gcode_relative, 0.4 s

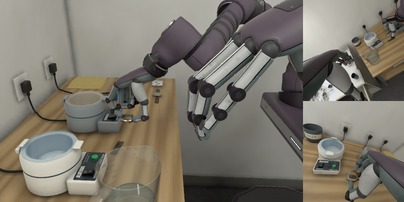R 698 236 943, 11 22 -97, 91 -42 1, 19, tips 15 17 122, 15 66 123, 7 36 71, -9 34 62, -22 34 56. L 488 535 1118, 0 0 -100, -100 0 0, 114, tips 15 24 137, 21 -109 141, 4 -109 141, -13 -110 136, -28 -111 118. Camera 598 792 1259, 6 -91 -42, -100 -6 0

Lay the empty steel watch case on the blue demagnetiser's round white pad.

T1 G91 G1 X20.7 Y-87.7 Z5.5 A-0.2 B0.3 C2.6 S16.1
